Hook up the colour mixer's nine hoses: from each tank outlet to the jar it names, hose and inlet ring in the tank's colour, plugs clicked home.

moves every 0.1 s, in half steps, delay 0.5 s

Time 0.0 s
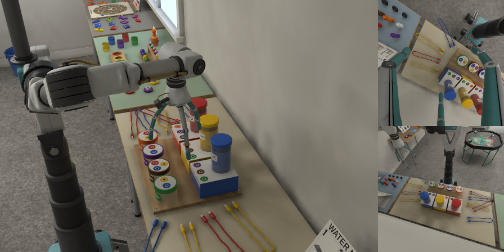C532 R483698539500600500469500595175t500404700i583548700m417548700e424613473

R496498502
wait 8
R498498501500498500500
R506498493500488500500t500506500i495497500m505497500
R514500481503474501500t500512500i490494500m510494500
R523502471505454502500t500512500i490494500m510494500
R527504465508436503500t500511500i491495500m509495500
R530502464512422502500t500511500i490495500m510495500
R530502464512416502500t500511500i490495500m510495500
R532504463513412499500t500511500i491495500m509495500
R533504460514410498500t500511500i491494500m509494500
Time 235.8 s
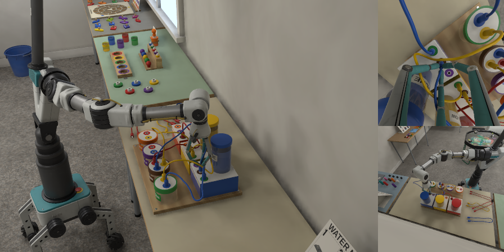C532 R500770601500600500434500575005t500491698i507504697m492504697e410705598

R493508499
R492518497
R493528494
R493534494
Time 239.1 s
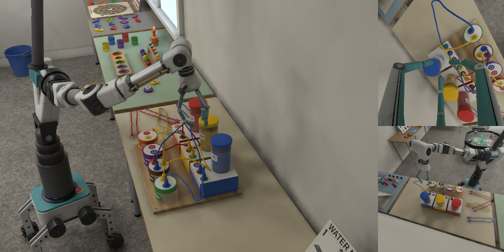C532 R500718601523597490437523574051t500469700i527515700m471517700e404688599

R514514585483540501500t500504499i495497499m506496499
R511512567487532499500t500509497i488493496m515491496e539476577
R505508548490522498500t500498501i502501501m501499501e528484558
R503504533495514498500
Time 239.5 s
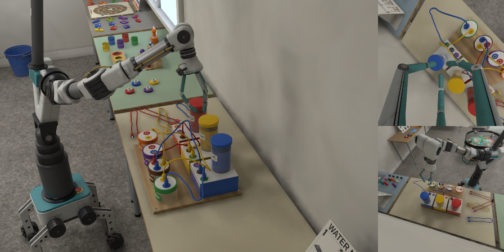C532 R503711613519595474455532583034t500478700i520512700m479512700e409677609

R500502522497508499500m492505503
Rt500498500
R498498505
hold
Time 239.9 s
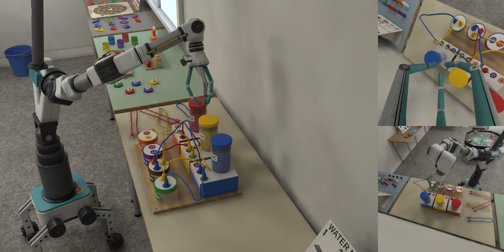C532 R505713627510591460476541588018t500484698i513508698m486508698e416670624

hold
hold
hold
hold
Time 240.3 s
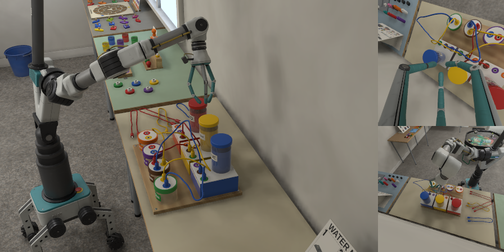C532 R506714632508590457483544588028t500480700i518510700m483510700e418668629

R494498500
hold
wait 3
B501503503
B503514513
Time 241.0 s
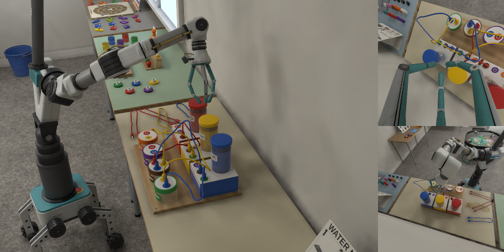C532 R506714632508590457483543588028t500480699i518510700m482510700e418668629

B507528526
B510543539
B511553548
B512559553
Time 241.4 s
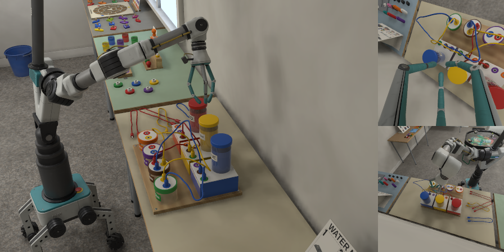C532 R506714632508590457483543588028t500480699i518510700m482510700e418668629

B513559554
B512554551
B510545545
B507533534
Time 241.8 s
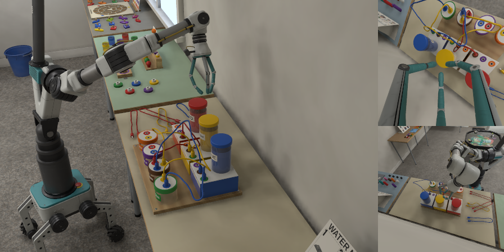C532 R508715661512590459475543587028t500480699i518510700m482510700e420668647

B505519520
hold
hold
hold
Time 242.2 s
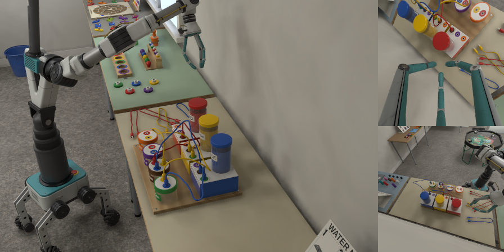C532 R501713719518590460462544581028t500480699i518510700m482510700e418668690

hold
hold
hold
hold
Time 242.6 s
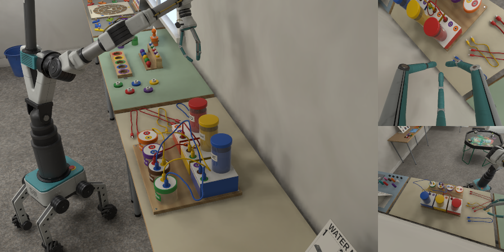C532 R498714735520590461458544580028t500480699i518510700m482510700e416669706

hold
hold
hold
R498518501
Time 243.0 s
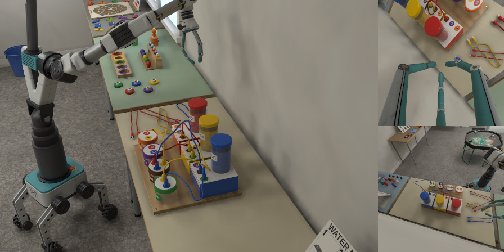C532 R500715733520590462458543580028t500480699i518510700m482510700e416669706

R500540504
R503572507
R506596508
R506616510
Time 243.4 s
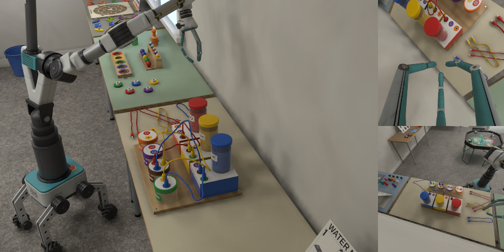C532 R499714734520590461458544580028t500480699i518510700m482510700e416668706

R506628510e526556489
R507632512500498500500e527560493
R509634511
R509632511
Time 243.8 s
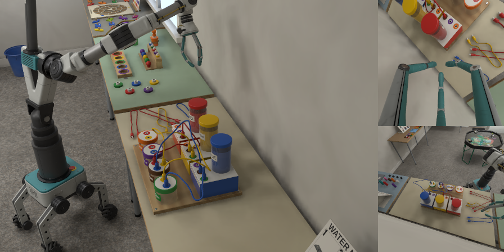C532 R500722735520590461458544580028t500480699i518510700m482510700e417671705

R507632512
R507632512
R507632512
R506624510
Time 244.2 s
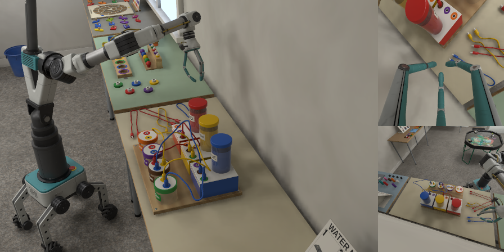C532 R502745737520590461458544579028t500480699i518510700m482510700e421678703

R506612510501498497500e523554525
R504594509
R503576507
R502554504
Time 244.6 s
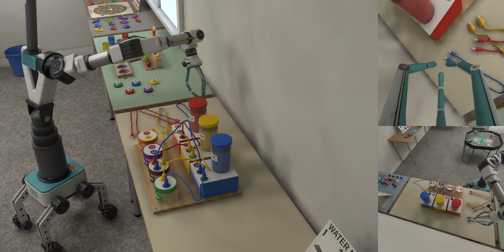C532 R504768739520590461457544579028t500480699i518510700m482510700e424686705

R502534504
R499518503
R496508502
hold
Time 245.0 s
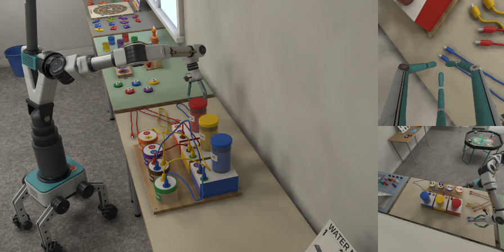C532 R505788741521590461457544579028t500480699i518510700m482510700e428694709

hold
hold
R497496499
hold
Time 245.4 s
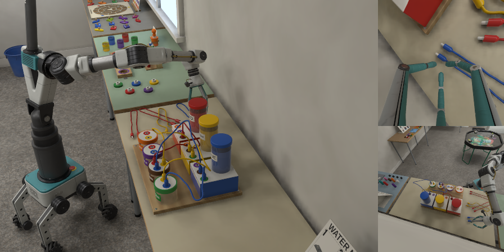C532 R506794741521590461457544579028t500480699i518510700m482510700e429697711

R493504488
R483518470
R480528463
R486532471
R492528486
R497522497
R497514497
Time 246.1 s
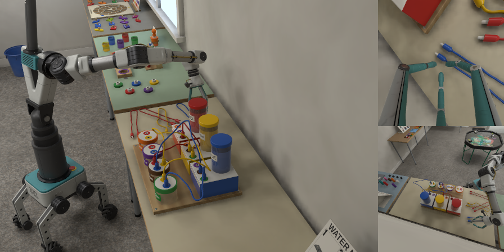C532 R506795741521590461457544579028t500480699i518510700m482510700e429697710

R498506496
R500502494
R502502488
R504502488497500499500t500501500i497498499m503498499
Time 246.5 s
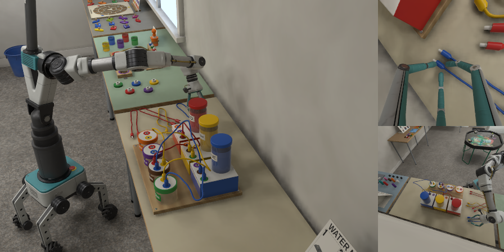C532 R504800736521590461457544579028t500480699i518510700m482510700e429699706

R503502486494500496500t500506498i491495497m509495497
R502504488489500494500t500506498i491495497m509494497
R501504491484500492500
R500504494481500491500t500504500
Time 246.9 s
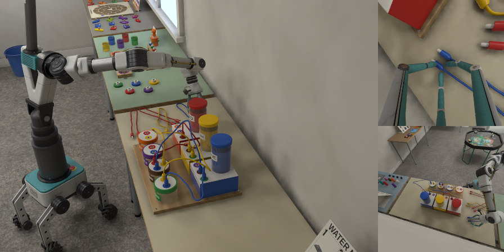C532 R504802736522590461457544579028t500479699i518510700m482510700e429700707

R500502496481500491500t500505499i495497498m506497498
R498500496486500493500t500506499i492495498m508496497
R498500494491500495500t500507498i491494497m510494496
Rt500508498i489494496m511493496
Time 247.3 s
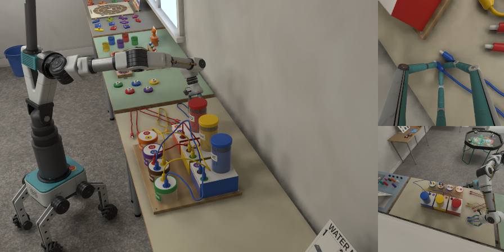C532 R505802734523588459458547577018t500482698i512507698m488507698e429699708

Rt500509498i488493496m513493496
Rt500510497i487493495m514492495
hold
hold
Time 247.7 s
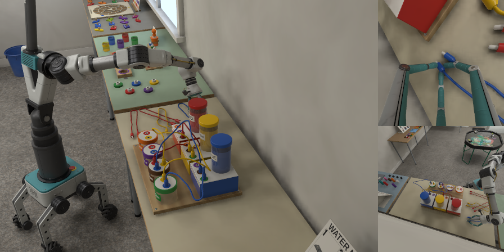C532 R506802733528582450461557572016t500484698i511507697m489507698e430699714

hold
R497476499t500514496i481490492m519489492e500502496
R497450497t500515495i480489491m520488491e497490488
R498412496t500515495i478488490m522488490e490476476
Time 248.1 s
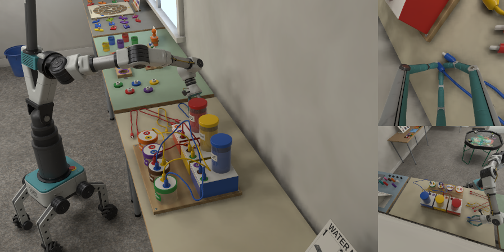C532 R506802733529581449462559571014t500484698i511506698m489507698e430698714

R498384494t500515494i477488489m523487489
R498364490504500498500t500516494i476487489m524486489
R498354484507500495500t500517494i475487488m526486488
R498346479510500492500t500518494i473486488m527485487
R498346475513500490500t500519493i472485486m528484486e467466431
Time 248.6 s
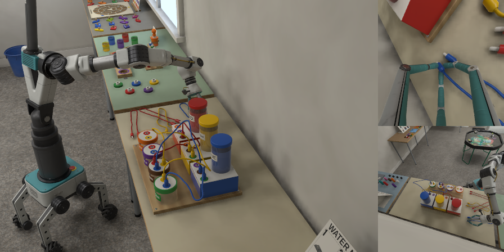C532 R506801732529581448461559571013t500486697i511506698m489506698e429698713

R498346475516498487500t500520493i471485486m529483485e467476427
R499348472522500484500t500520492i470485485m530483484
R498346468523500482500
R498348468525500481500
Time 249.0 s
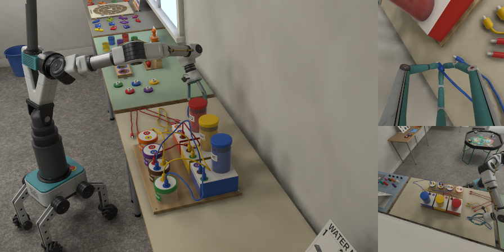C532 R506779731530582450462558572012t500486697i510506698m490507698e426689705

R500348468525502481500
R500350468526502480500e471498451
R499348466526502480500e475498461
R499350466528502480500e476498464
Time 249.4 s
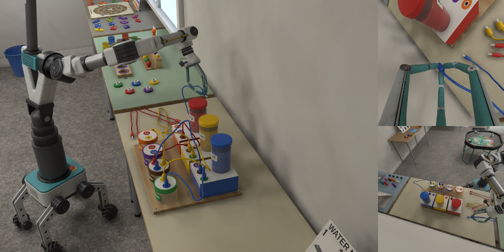C532 R507753727536584459465553577012t500487697i510506697m490506698e419684692

R499348466530502479500e477492471
R498348468534502477500e479490476
R497348473536504476500e480486482
R491356478536504476500
